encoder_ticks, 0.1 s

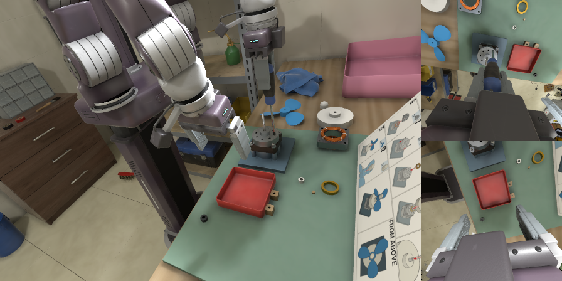R joints 18 8 39 104 26 36 -124, 379 -233 214, 3 26 -97, 99 -11 1, 94. L joints -32 21 26 84 0 49 30, 422 -34 264, 0 0 -100, -3 -100 0, 29. Torso joints 803. Base. Camera 584 -545 497, -49 66 -57, 87 43 -24
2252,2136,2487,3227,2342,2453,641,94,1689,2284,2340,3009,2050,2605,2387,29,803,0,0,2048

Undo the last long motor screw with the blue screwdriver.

2252,2136,2487,3227,2342,2453,641,94,1715,2266,2344,3026,2043,2605,2093,0,803,0,0,2048
